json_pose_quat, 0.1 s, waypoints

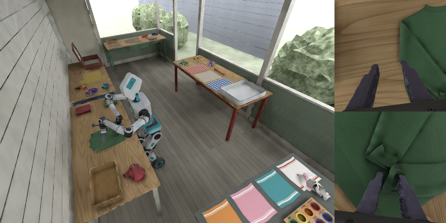R 403 -17 35, 35 -22 -91, 77 -49 42, 30. L 547 201 198, 26 0 -97, 0 -100 0, 44. Base. Camera 387 1572 1506, -32 -70 -64, -89 45 -5
{"right": {"position": [0.403, -0.017, 0.035], "rotation": [0.186, 0.855, 0.472, 0.104], "gripper": 0.030}, "left": {"position": [0.547, 0.201, 0.198], "rotation": [0.001, 0.992, 0.000, 0.130], "gripper": 0.044}, "base": [0.000, 0.000, 0.000]}

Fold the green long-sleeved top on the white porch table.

{"right": {"position": [0.394, -0.011, 0.036], "rotation": [0.186, 0.855, 0.473, 0.103]}}
